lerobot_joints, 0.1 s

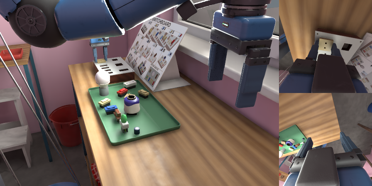R joints 9 26 89 0 -115 -9, 570 -294 279, 0 0 -100, 0 -100 0, 94. L joints 53 12 70 -1 -82 49, 334 552 62, -1 1 -100, 98 20 -1, 44. Torso joints 831. Base. Camera 356 -625 457, 14 87 -46, 99 -17 -2
{"right_j1.pos": 9.2, "right_j2.pos": 25.9, "right_j3.pos": 88.6, "right_j4.pos": 0.0, "right_j5.pos": -114.5, "right_j6.pos": -9.2, "right_grip.pos": 100, "left_j1.pos": 52.7, "left_j2.pos": 12.2, "left_j3.pos": 69.6, "left_j4.pos": -0.6, "left_j5.pos": -81.8, "left_j6.pos": 48.9, "left_grip.pos": 46, "t1.pos": 830.7, "forward.pos": 0.0, "left.pos": 0.0, "turn_left.pos": 0.0}

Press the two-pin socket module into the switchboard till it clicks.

{"right_j1.pos": 9.2, "right_j2.pos": 25.9, "right_j3.pos": 88.6, "right_j4.pos": 0.0, "right_j5.pos": -114.5, "right_j6.pos": -9.2, "right_grip.pos": 100, "left_j1.pos": 52.5, "left_j2.pos": 12.1, "left_j3.pos": 69.9, "left_j4.pos": -1.0, "left_j5.pos": -81.9, "left_j6.pos": 49.2, "left_grip.pos": 59, "t1.pos": 830.9, "forward.pos": 0.0, "left.pos": -0.2, "turn_left.pos": 0.0}
